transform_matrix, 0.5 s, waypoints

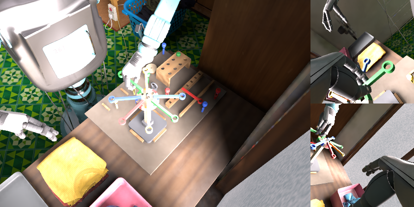R 447 -282 353, 26 22 -94, 72 61 34, 96, tips 15 -12 123, 21 106 124, 4 106 125. L 446 73 279, -1 0 -100, -9 100 0, 5, tips 15 -36 124, 21 -56 126, 4 -56 125. Base. Camera 879 -238 991, -37 37 -85, 68 73 2
right matrix: -0.644 0.719 0.262 0.447 0.765 0.606 0.218 -0.282 -0.002 0.340 -0.940 0.353; gripper: 0.096; thumb: 0.015 -0.012 0.123; index: 0.021 0.106 0.124; middle: 0.004 0.106 0.125
left matrix: -0.996 -0.091 -0.011 0.446 -0.091 0.996 -0.002 0.073 0.011 -0.001 -1.000 0.279; gripper: 0.005; thumb: 0.015 -0.036 0.124; index: 0.021 -0.056 0.126; middle: 0.004 -0.056 0.125
base: 0.000 0.000 0.000

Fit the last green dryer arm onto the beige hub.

right matrix: -0.644 0.719 0.262 0.447 0.765 0.606 0.217 -0.282 -0.002 0.340 -0.940 0.353
left matrix: -0.995 -0.102 -0.011 0.446 -0.101 0.995 -0.003 0.074 0.011 -0.002 -1.000 0.273; gripper: 0.000; thumb: 0.017 -0.052 0.119; index: 0.020 -0.045 0.121; middle: 0.004 -0.052 0.123
